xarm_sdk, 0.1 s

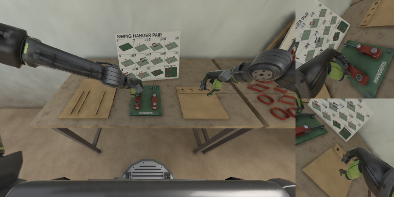R 435 -288 119, 0 -1 -100, 97 25 -1, 24, tips 15 27 124, 24 66 125, 6 66 125, -10 40 66, -21 39 59. L 471 58 53, 4 -1 -100, -86 51 -4, 23, tips 15 -28 124, 24 -66 126, 6 -66 125, -10 -41 66, -21 -39 60. Base. Head 0 50. Camera 99 -2 463, 64 0 -77, 0 -100 0
right.set_servo_cartesian([434.8, -287.8, 119.5, -179.6, 0.3, 104.6])
right.set_gripper_position(215)
right.move_thumb(15.4, 27.1, 124.0)
right.move_index(24.0, 66.5, 124.9)
right.move_middle(6.1, 66.3, 125.0)
right.move_ring(-9.8, 40.4, 66.0)
right.move_little(-21.0, 39.2, 59.2)
left.set_servo_cartesian([471.3, 57.7, 53.4, -177.9, 0.4, -120.6])
left.set_gripper_position(205)
left.move_thumb(15.0, -27.8, 124.4)
left.move_index(23.6, -65.8, 125.7)
left.move_middle(6.1, -66.1, 125.0)
left.move_ring(-9.6, -40.6, 65.7)
left.move_little(-21.4, -38.9, 59.9)
base.move(0.0, 0.0, 0.0)
head.move(0.0, 49.9)

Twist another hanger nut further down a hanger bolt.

right.set_servo_cartesian([434.8, -287.7, 119.4, -179.6, 0.3, 104.6])
right.set_gripper_position(214)
right.move_thumb(15.4, 26.6, 124.0)
right.move_index(24.0, 66.4, 124.9)
right.move_middle(6.9, 66.8, 125.2)
right.move_ring(-9.8, 40.6, 66.0)
right.move_little(-21.5, 39.3, 58.6)
left.set_servo_cartesian([472.4, 58.2, 53.4, -177.5, 0.6, -101.1])
left.set_gripper_position(203)
left.move_thumb(15.2, -27.9, 124.4)
left.move_middle(6.1, -66.1, 124.9)
left.move_ring(-9.7, -40.6, 65.2)
left.move_little(-21.3, -38.9, 59.9)
base.move(-0.1, 0.1, 0.0)
